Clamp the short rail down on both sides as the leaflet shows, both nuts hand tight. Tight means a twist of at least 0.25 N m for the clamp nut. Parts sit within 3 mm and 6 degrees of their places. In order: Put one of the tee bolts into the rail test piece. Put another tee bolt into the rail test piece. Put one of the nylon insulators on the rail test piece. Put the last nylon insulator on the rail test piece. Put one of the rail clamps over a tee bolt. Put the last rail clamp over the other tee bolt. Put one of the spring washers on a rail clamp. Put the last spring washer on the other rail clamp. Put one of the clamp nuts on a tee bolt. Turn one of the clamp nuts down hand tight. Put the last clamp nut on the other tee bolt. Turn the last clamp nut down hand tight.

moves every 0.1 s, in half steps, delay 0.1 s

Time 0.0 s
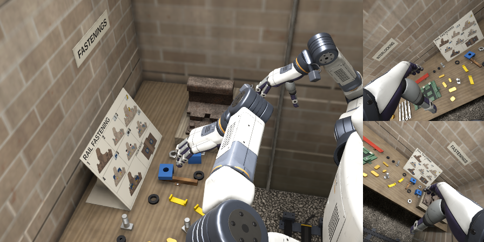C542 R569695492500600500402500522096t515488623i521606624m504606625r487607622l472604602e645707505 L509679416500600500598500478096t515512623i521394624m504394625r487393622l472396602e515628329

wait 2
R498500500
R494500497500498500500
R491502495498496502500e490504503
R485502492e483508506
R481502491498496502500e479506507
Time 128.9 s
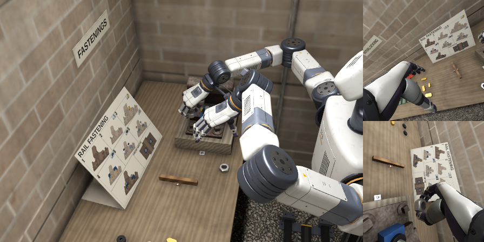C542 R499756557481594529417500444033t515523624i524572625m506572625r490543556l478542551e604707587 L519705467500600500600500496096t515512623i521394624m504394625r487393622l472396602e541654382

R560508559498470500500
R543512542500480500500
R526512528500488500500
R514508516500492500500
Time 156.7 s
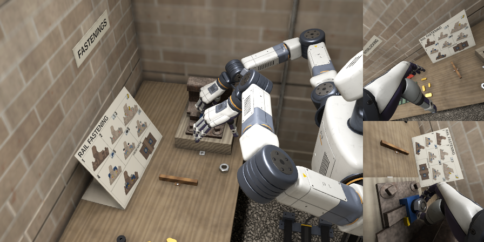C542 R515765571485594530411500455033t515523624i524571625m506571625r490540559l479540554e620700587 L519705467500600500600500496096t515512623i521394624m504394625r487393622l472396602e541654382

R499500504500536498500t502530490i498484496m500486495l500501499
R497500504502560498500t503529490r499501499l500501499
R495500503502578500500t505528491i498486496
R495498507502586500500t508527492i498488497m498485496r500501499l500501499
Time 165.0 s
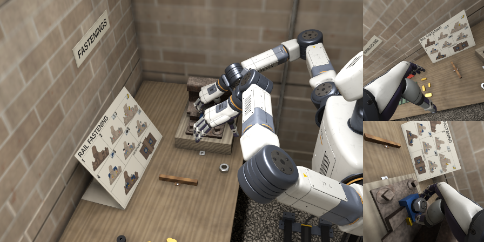C542 R515765571492594533403501474046t515516624i523577625m506577625r490540566l478539560e618701587 L519705467500600500600500496096t515512623i521394624m504394625r487393622l472396602e541654382

R502500500500480500500t500504499i500500499m500499498r500500499l501500499
R502500500t501517496i499494498m500494497r500500497l501500497
Rt502529490i499487496m500488494
Ri499485496m500487495r500500497l501500497
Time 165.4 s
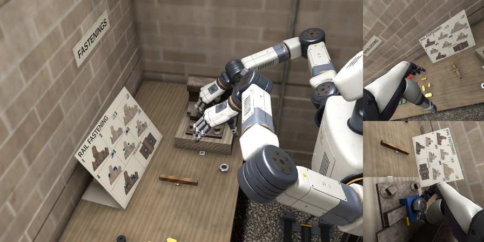C542 R515765571485594531411500455034t516523624i523573625m506573625r490540564l479539558e620700587 L519705467500600500600500496096t515512623i521394624m504394625r487393622l472396602e541654382

Rt502530490i498481496m499483495r500500497l501501497
Rm499483495r500500497
Rr500500497l500500498
R500500502t502531489i498483495r500500497l500500498
R501500506t502530490m500485495l500500498
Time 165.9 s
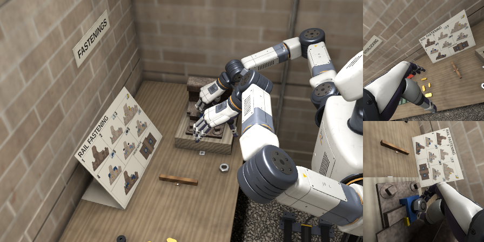C542 R515765571485594531411500455033t516523624i523571626m506571625r490540560l479540554e620700587 L519705467500600500600500496096t515512623i521394624m504394625r487393622l472396602e541654382

R501500506500510500500t502529490i499484495m500486495r500501498l500501498
R499500504500526500500
R497502504500548500500t501528491i499485496l500501499
R497500504502570500500t503528491r499501499l500501499
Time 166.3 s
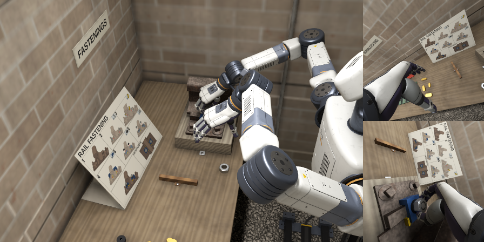C542 R515765571488594532406500466033t513523624i524570625m507572625r491541557l479540552e620700587 L519705467500600500600500496096t515512623i521394624m504394625r487393622l472396602e541654382

R495498505502584500500t506528491i498487497
R494498503502586500500t508526492r500501499l500501499
R496496501502582500500t511525493m500491497r500502499e428534496
R498494502502566500500t514523493i496488497m500494498
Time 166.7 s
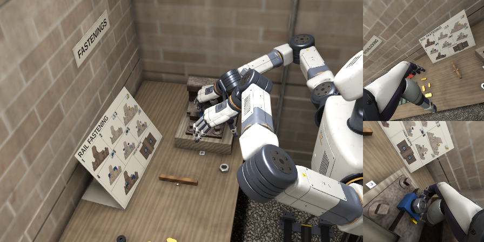C542 R514766572507594533402500520029t506525623i526570625m506568624r490542556l478542551e611706587 L519705468500600500600500496096t515512623i521394624m504394625r487393622l472396602e541654382

R498494500502548498500t517521495i495489498m500495499
R497494492502530498500t515518495i497489497m500497499
R494494487502518500500t514515496m500499500
Rt514512497i499490498m500499500
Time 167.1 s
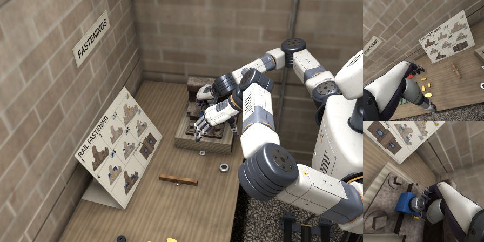C542 R516765574516594530412500548024t510528623i523570625m506564623r490543556l478542551e603709586 L520705468500600500600500496096t515512623i521394624m504394625r487393622l472396602e541654383

R490496484500504500500t514511497
R492496485t514514496i499487497m500496499
Rt506514497i499490498
Rt506513497m500497500
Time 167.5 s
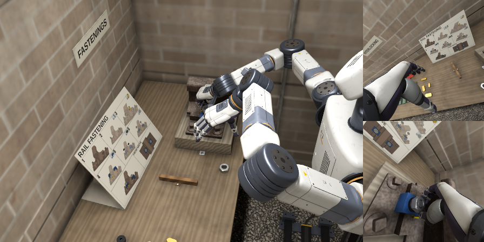C542 R515765574517594530414500551022t509528623i524569625m506562623r490543556l478542551e601710586 L520705468500600500600500496096t515512623i521394624m504394625r487393622l472396602e541654382

Rt507509499i499493499m500501501r500500501l500500501
Rt508497501i500501500m500509502r500497503l501497503
Rt507487502i500509500m500516502r500496506l501498507
Rt507485501i500510499m500516501r500499505l501498507
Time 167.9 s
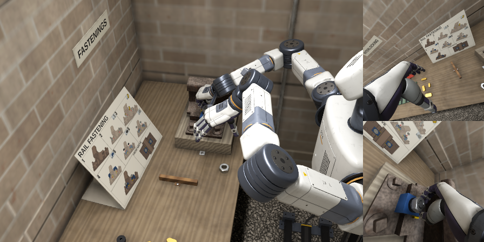C542 R515765573517594530414500551027t507527623i524571626m506567625r490541558l479540553e601710586 L519705468500600500600500496096t515512623i521394624m504394625r487393622l472396602e541654382

Rt509487501i500509500r500500504
Rt504494500i500504500r500500502
Rt501499500i500501500r500500502l500500501
Rr500500502l500500501
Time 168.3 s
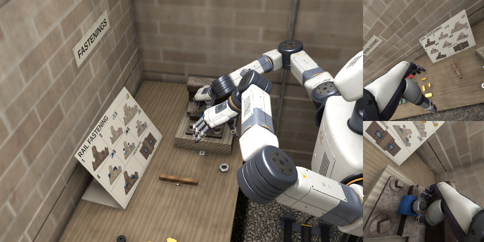C542 R514765572517594530414500550053t516512624i524581625m506580625r490540563l479539559e600710586 L519705467500600500600500496096t515512623i521394624m504394625r487393622l472396602e541654382

Rr500500502
hold
hold
hold
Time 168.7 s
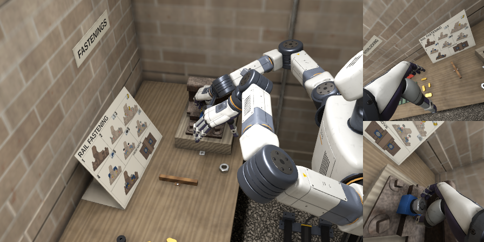C542 R514765572517594530414500550052t515513624i524580625m506580625r490540565l479539560e600710586 L519705467500600500600500496096t515512623i521394624m504394625r487393622l472396602e541654382

hold
R502500500500482500500
R502500498500462500500
R504500499498436500500
R506500497498418500500
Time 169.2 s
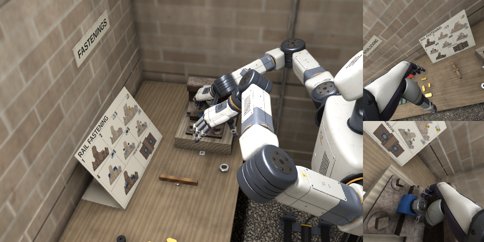C542 R514765572513594532408500539052t515513624i524580625m506580625r490540566l479539560e604709586 L519705467500600500600500496096t515512623i521394624m504394625r487393622l472396602e541654382

R506500497498412500500
R506502497498414500500t500505500i500495500m500495500
R502500500498426502500t500512500i500488500m500488500
R502498502498442502500t500512500i500488500m500488500
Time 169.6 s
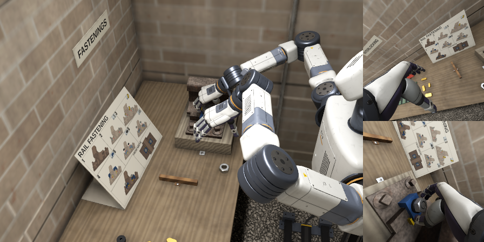C542 R515765571495594534402501481050t515514624i524579625m506579625r490540566l479539560e617702587 L519705467500600500600500496096t515512623i521394624m504394625r487393622l472396602e541654382

R500498500498466502500t500501500i500501500m500500499
Rt500508498i499498499m500497498r500501499l500500499
Rt501521494i499491497m500492496r500500497l501500497
R500500500500500500500t502530490i499486496m500486495
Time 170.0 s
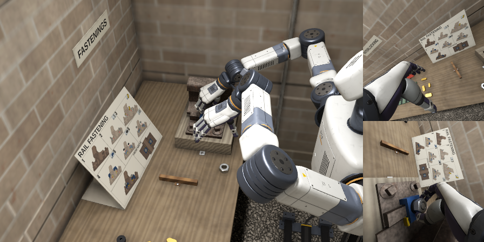C542 R515765571485594530411500455037t516521624i523573625m506573625r490540565l479539559e620700587 L519705467500600500600500496096t515512623i521394624m504394625r487393622l472396602e541654382

Rt502527491r500500497l501501497
Rt502530490i498483496m499483495r500500497l501500497
Rr500500497l500500498
Rr500500497l500500498
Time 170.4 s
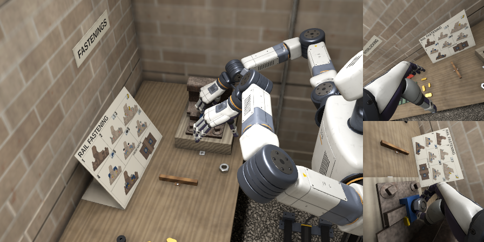C542 R515765571485594530411500455033t516523624i523572625m506572624r490540561l479539555e620700587 L519705467500600500600500496096t515512623i521394624m504394625r487393622l472396602e541654382

R501498504t503531489r500501497l500500498
R501500506500502500500
R501500506500516500500l500501498
R499500504500534500500r499501499
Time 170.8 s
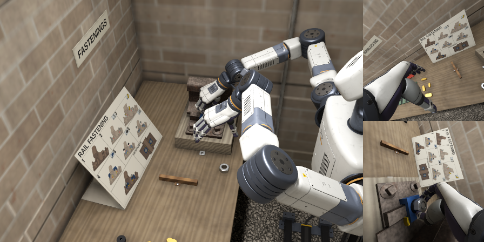C542 R515765571485594530410500456033t516524624i523571625m506572625r491541558l479539553e620700587 L519705467500600500600500496096t515512623i521394624m504394625r487393622l472396602e541654382

R497500504500556498500
R495500505502574500500
R495498507502586500500t509529490i498487497r500501499l500501499
R495496503502586500500t509527491m500489496
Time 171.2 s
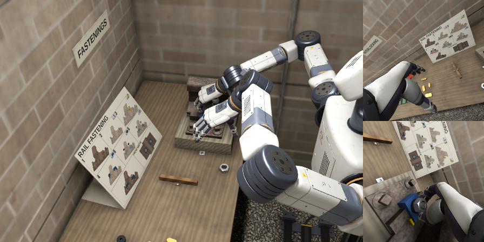C542 R514765572498594533400500495030t510524624i524570625m505568624r490541557l478540552e616702587 L519705467500600500600500496096t515512623i521394624m504394625r487393622l472396602e541654382

R496496501502576500500t512525492i497488497m500492497r500501499
R498494500502560500500t515522494i497488497m500495498l500501500
R497494492502540500500t514519495m500496499
R493494489502526498500t513517496r500501500e464510495
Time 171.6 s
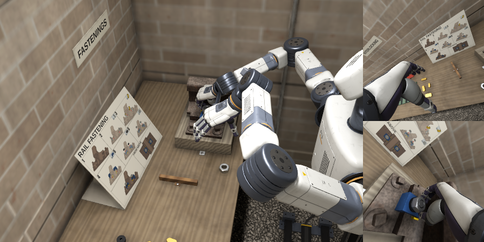C542 R515766574513594531408500539025t510527623i523570625m506565623r490542556l478542551e606709587 L519705468500600500600500496096t515512623i521394624m504394625r487393622l472396602e541654383

R492494487500514498500t513514496m500501501
R490494484500506500500t514512497i498491498m500501500
R492496485t514515497i498488498m500496500
Rt507514497i499490499m500496500
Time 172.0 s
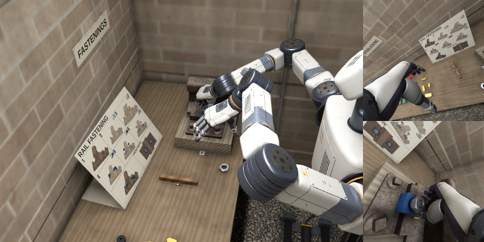C542 R515765574517594530414500550023t510528623i524569625m506563623r490543556l478542551e602710586 L519705468500600500600500496096t515512623i521394624m504394625r487393622l472396602e541654382

hold
Rt505509499i499493499
Rt503503500i500498500m500500499
Rt502499500i500501500m500502500
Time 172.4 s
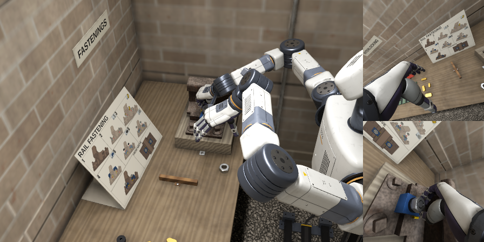C542 R515765574517594530414499551021t507529623i523569626m506560623r490543556l478542551e601710586 L519705468500600500600500496096t515512623i521394624m504394625r487393622l472396602e541654382

Rt503497500i500503499m500504500
Rt504495500i500505499m500505500
Rt508486501i500513500m501517501r500498503l501498502
R495500491t510485501i500509500m501519501r500499503l500499503
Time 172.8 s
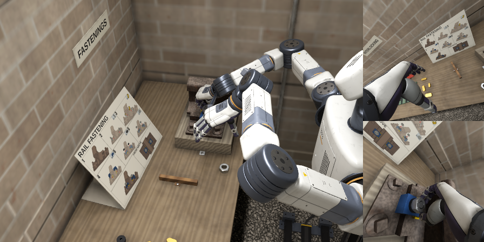C542 R515765573517594530414499551029t505524623i523572625m505565624r490543556l478542551e601710586 L519705467500600500600500496096t515512623i521394624m504394625r487393622l472396602e541654382

Rt511488500i500504500m501516501r500498506l501498505
Rt504497500m500504501r500499504l500499503
Rt500502500m500498500l501498503
Rm500496500r500500502l501499503
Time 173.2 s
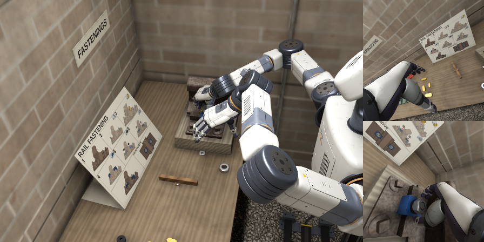C542 R514765572517594529413500550057t517510624i523581625m506583625r490541562l478540556e600710586 L519705467500600500600500496096t515512623i521394624m504394625r487393622l472396602e541654382

Rr500500502
Rt499501500r500500502
Rr500500502l500500501
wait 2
R502500498500484500500
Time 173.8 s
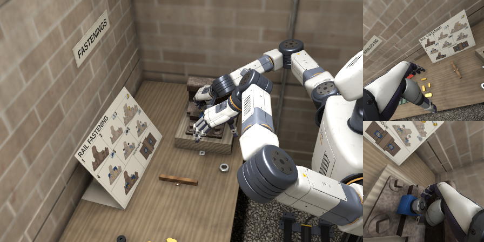C542 R514765572517594529413500550053t515513624i523581625m506580625r490541565l479539559e601710586 L519705467500600500600500496096t515512623i521394624m504394625r487393622l472396602e541654382

R502500498500462500500
R505500497500436500500
R506500497498418500500
R506500497498410500500
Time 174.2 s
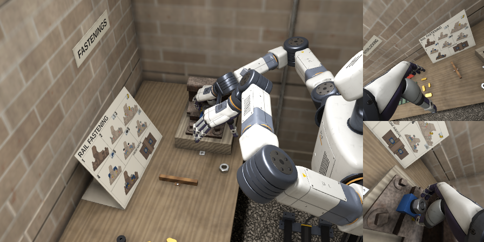C542 R514765572511594532406500534053t515513624i523581625m506580625r490541565l479539559e607707587 L519705467500600500600500496096t515512623i521394624m504394625r487393622l472396602e541654382

R506500499498412500500t500506500i500494500m500494500
R504500499500426502500t500512500i500488500m500488500
R502498500500444502500t500512500i500488500m500488500
R500498500500468502500t500501500i500501500m500500499
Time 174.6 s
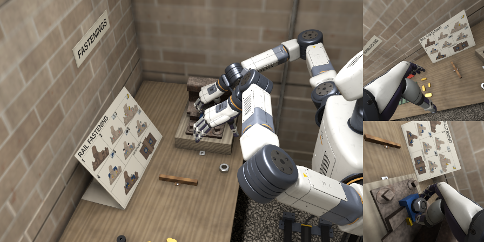C542 R515765571490594532405500468041t515518624i523575626m506575625r490541565l479539559e619701587 L519705467500600500600500496096t515512623i521394624m504394625r487393622l472396602e541654382

Rt501509498i499497499m500497498r500500499l500501499
Rt502522494i499490497m500491496r500500497l501501498
Rt502529490i499486496m500486495l501500497
Rt502527491i499486496r500500497l501500497
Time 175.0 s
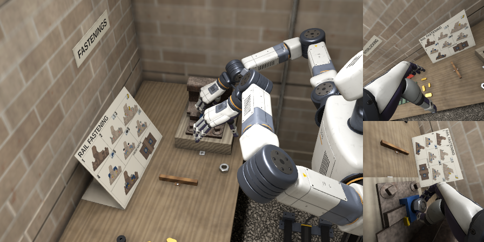C542 R515765571484594531411500455034t515523624i523573625m506573625r490541564l479539558e620700587 L519705467500600500600500496096t515512623i521394624m504394625r487393622l472396602e541654382

Rt502530490i498482496m499483495r500500497
Rr500500497l500500498
R500500500500496498500r500500497l500500498
R502500500500482498500t502531489l500501498
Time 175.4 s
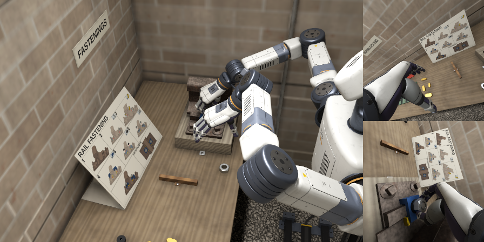C542 R515765571484594531411500455033t515523624i523571625m506571625r490541560l479539555e620700587 L519705467500600500600500496096t515512623i521394624m504394625r487393622l472396602e541654382

R504500503500464500500i499484496r500501497l500501498
R504502503498448500500t501530490m500485495
R503500505498444500500
R503500505500460500500t501529491r499501499l500501499
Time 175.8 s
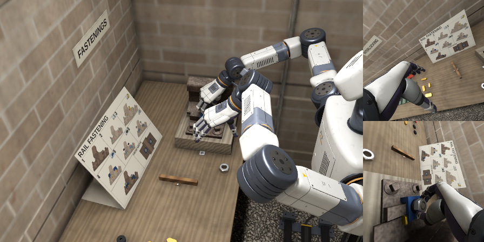C542 R515765571479594526422500437033t516523624i523571626m506571625r491541557l479540552e621700587 L519705467500600500600500496096t515512623i521394624m504394625r487393622l472396602e541654382

R503500506500484500500t501528491i499485496m499486495
R501500504500512500500t501527491r499501499l500501499
R500502502502530500500r500501499
R500502498502546500500i498486496
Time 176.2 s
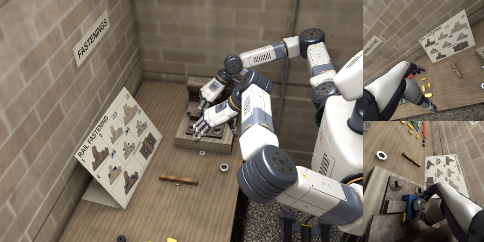C542 R515765572475594523432500427033t515523624i524571625m506571625r490542556l478541551e620700587 L519705467500600500600500496096t515512623i521394624m504394625r487393622l472396602e541654382

R498502498500556498500
R496500499500564498500
R496500499500568500500
R496500499500570500500t503529491i499485496m500485495
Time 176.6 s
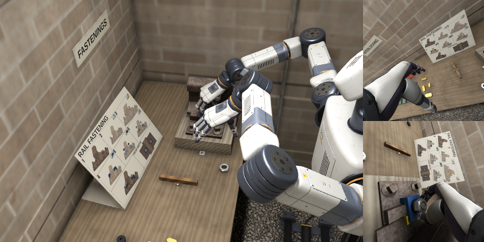C542 R515765572486594530410501456033t514523624i523571625m506571625r490543556l478542551e620700587 L519705467500600500600500496096t515512623i521394624m504394625r487393622l472396602e541654382

R495498503502572500500
R495498505502572500500t511530490i498489497
R496496499502562502500t512528491
R498496498502546500500t513525493m499490497
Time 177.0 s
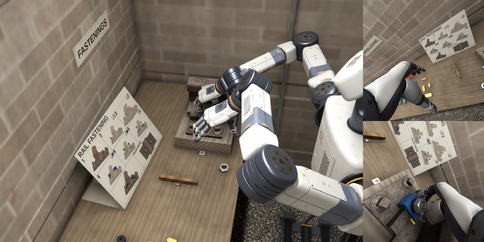C542 R514765572501594534400500503030t507524623i525570625m507569624r490543556l478542551e614704587 L519705467500600500600500496096t515512623i521394624m504394625r487393622l472396602e541654382

R498496498500532498500t515523494i497489498m499492498
R500494498500522498500t517522494m499493498
R501494496500514498500t519521495i496489498m500494498
Rt517519495i497487497m500496498
